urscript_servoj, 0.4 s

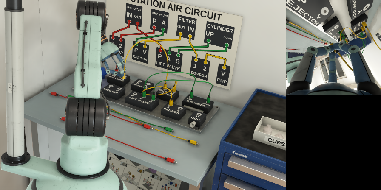R joints -23 42 71 -36 89 110, 511 78 136, -15 -65 -74, 29 -75 60, 2, tips 0 -5 142, 11 1 144, -11 2 144. Torso joints 261. Base. Camera -994 -445 934, 84 24 -49, 30 -95 6
servoj([-0.4056, 0.7321, 1.2375, -0.6232, 1.5501, 1.9256])
rq_move(251)
set_thumb([0.000, -0.005, 0.142])
set_index([0.011, 0.001, 0.144])
set_middle([-0.011, 0.002, 0.144])
set_torso([0.261])
set_base([0.000, 0.000, 0.0000])

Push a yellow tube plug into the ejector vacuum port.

servoj([-0.4520, 0.8605, 1.1030, -0.6972, 1.5369, 2.3304])
rq_move(233)
set_thumb([0.000, 0.008, 0.133])
set_index([-0.016, -0.008, 0.124])
set_middle([0.015, -0.008, 0.125])
